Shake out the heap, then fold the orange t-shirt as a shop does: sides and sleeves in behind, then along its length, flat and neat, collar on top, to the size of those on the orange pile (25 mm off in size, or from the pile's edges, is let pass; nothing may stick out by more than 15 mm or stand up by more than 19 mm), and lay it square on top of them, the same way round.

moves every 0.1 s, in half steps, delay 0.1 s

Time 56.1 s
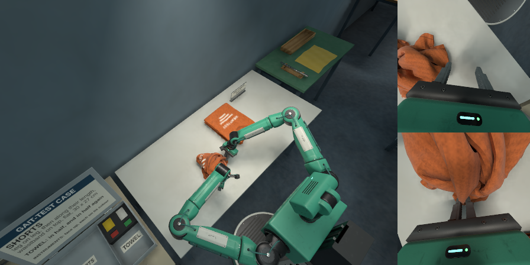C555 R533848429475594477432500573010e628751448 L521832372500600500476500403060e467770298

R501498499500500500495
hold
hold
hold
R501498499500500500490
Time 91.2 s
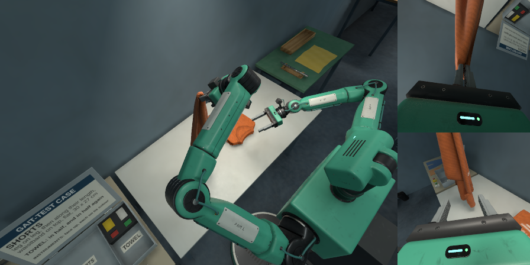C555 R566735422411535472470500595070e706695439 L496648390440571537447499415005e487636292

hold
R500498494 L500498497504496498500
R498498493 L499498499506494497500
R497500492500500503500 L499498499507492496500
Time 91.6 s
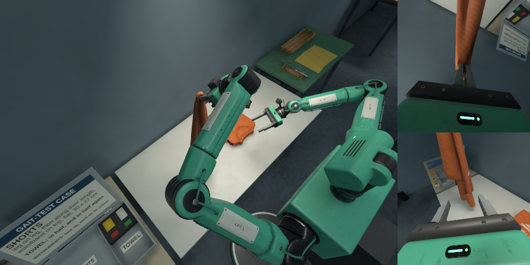C555 R566735422411535472470500595070e706695439 L496648390440570537450502414005e487636292

R497502492 L498498496510490495500
R496502493 L497498497510488495500
R497502492499502501500 L497498497511488494500
R497502492 L497498497513486493500
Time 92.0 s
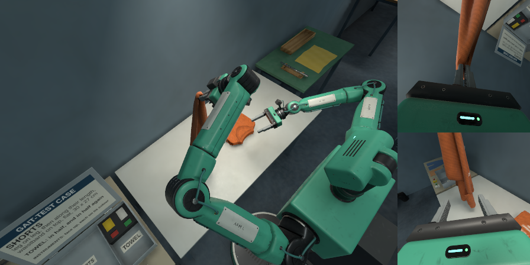C555 R565736421410533472471500596070e706696439 L495648391439570537457511410005e487637293

R495502490500502503500 L497496497513486493500
R494504489 L497496500515484492500
R494504489 L497498500517482491500
R494504489500500503500 L496498499517482491500
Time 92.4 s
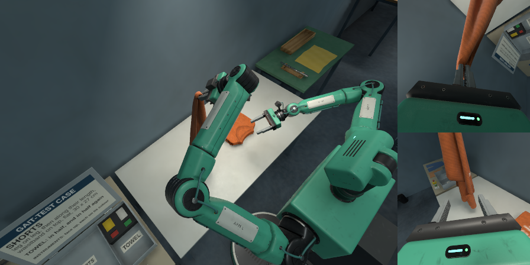C555 R564737419409532473471500596070e704696440 L494648392439570537470523407005e487637293

R494504489499502504500 L494498500518480490500
R494504489 L496498502518480490500
R493504487500502503500 L497498500519478488500
R493504487 L496498499521478489500
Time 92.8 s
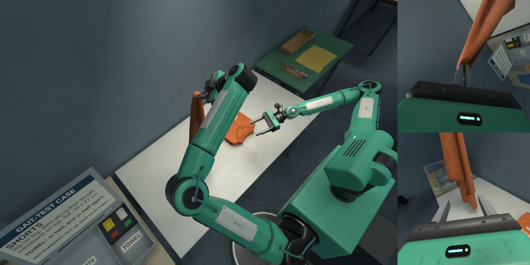C555 R563738418408530474473500596070e703698441 L494648393440571537487537408005e486638295

R494506486500500503500 L494498500521478489500
R493506487499502504500 L494498500519476488500
R493506487 L494496500521476487500
R493504487500502503500 L496496502522476488500e500500503
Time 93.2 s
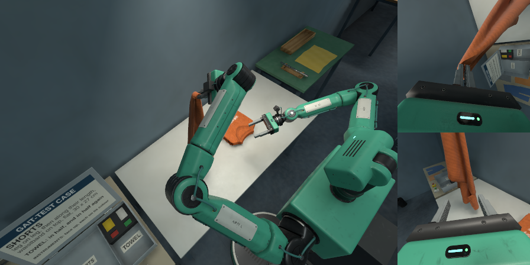C555 R561740416407527475474500596070e701701442 L492648394440571537507551414005e486639296

R493506487499502504500 L494498500522476488500
R493506487 L496498499521478489500
R493506487500502503500 L494498500521478489500
R491506486500502503500 L494498500521476487500
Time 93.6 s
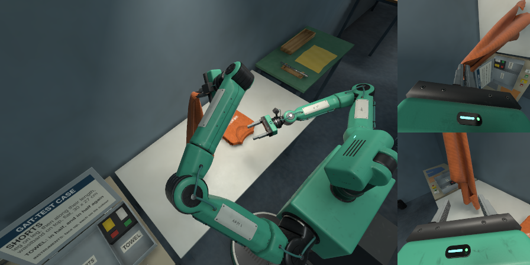C555 R559742414406525476475500597070e700704442 L491648395439570537527562426005e486639296

R491506486500502503500 L496498502521476487500
R491506489500502503500 L496498502519478488500
R493506487500502503500 L496498502519478488500
R493504487499504504500 L496496499521478489500
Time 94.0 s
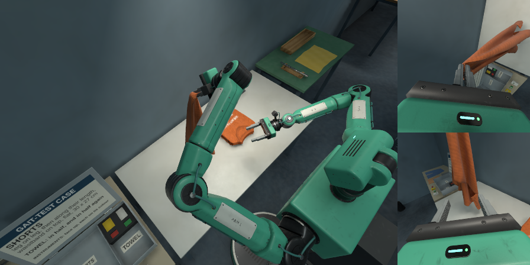C555 R557744412405523477477500597070e698707443 L490648397440571537545568443004e486640298

R494506489 L496496499520478491500
R494506489500502503500 L496498499518480490500
R494504489500502503500 L497498500518480490500
R494504489 L496498502518480490500
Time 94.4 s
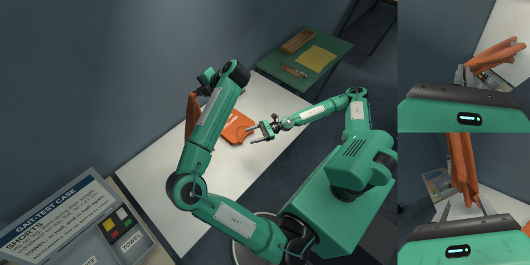C555 R556745410404520479479500598070e696711443 L489648397439570537559571461004e485641298

R494504489500502503500 L497498500517482491500
R494504489 L496498499515484492500
R494504489 L496498499513484493500
R495502490500502503500 L497498497513486493500
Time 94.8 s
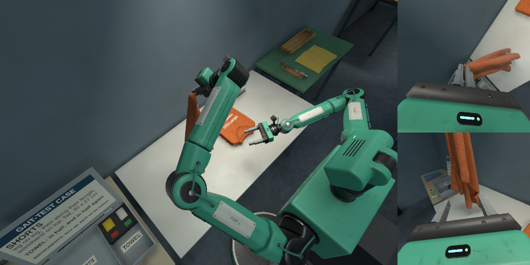C555 R555747409404519480479500598070e694713444 L488648398439570537568570477004e485641299

R497502492 L499498499513488493500
R496502493 L499496499511488494500
R496502493 L499496499510490495500
R498502493500502500500 L500498497507492496500
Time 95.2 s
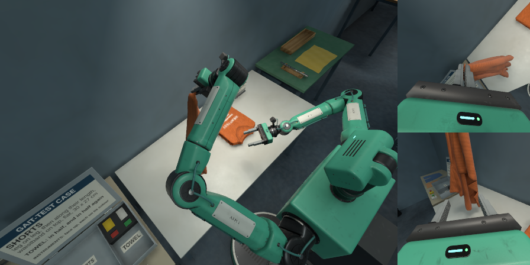C555 R554748408404518481480500598070e693715444 L488648399440570537572568489004e485642300

R498500493 L498498496506492497500
L500496494504496498500
L500496494503498500500
hold
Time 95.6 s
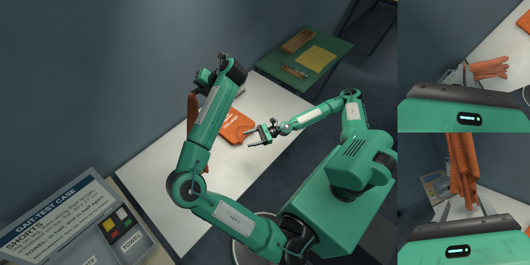C555 R553748407403518481481500598070e693715444 L487647399439570537574567494004e485642300

L501498496
hold
hold
hold
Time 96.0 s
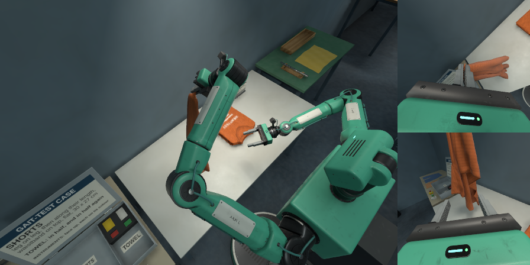C555 R553748407403518481481500598070e693715444 L487648399439570537574567494004e485642300

hold
hold
hold
hold
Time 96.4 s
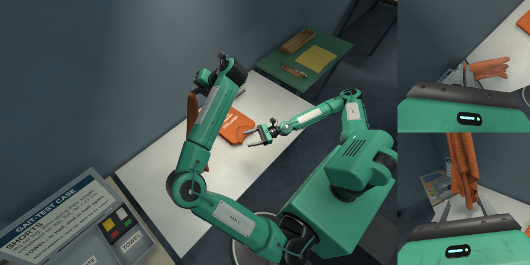C555 R553748407403518481481500598070e693715444 L487648399439570537574567494004e485642300

hold
hold
hold
hold
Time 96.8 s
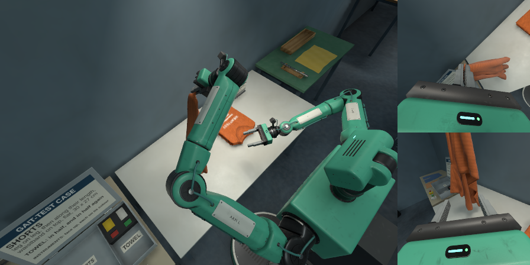C555 R553748407403518481481500598070e693715444 L487648399439570537574567494004e485642300

hold
hold
hold
hold
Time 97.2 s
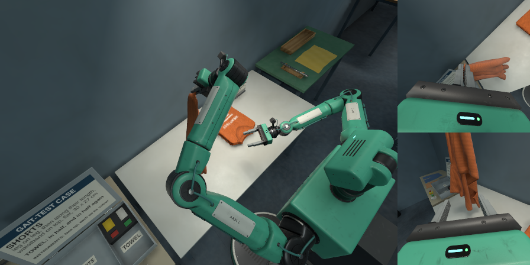C555 R553748407403518481481500598070e693715444 L487648399439570537574567494004e485642300

hold
hold
hold
hold
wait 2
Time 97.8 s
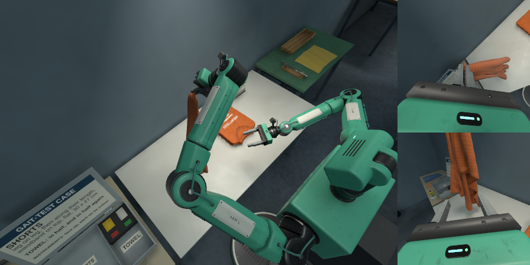C555 R553748407403518481481500598070e693715444 L487648399439570537574567494004e485642300

hold
hold
hold
hold
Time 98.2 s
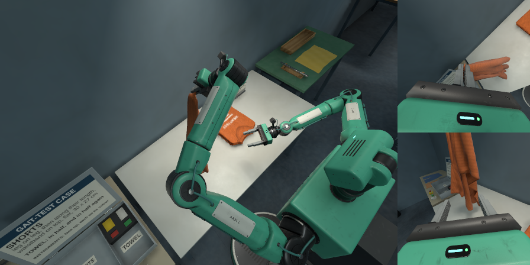C555 R553748407403518481481500598070e693715444 L487648399439570537574567494004e485642300

hold
hold
hold
hold
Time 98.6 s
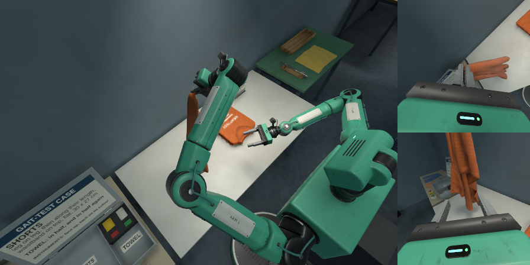C555 R553748407403518481481500598070e693715444 L487648399439570537574567494004e485642300

L497500494501498499500
L494502492503496497500
R501500499 L490506488506496497500
R503500500 L484510485506494497500
R503500500 L478516482507490496500
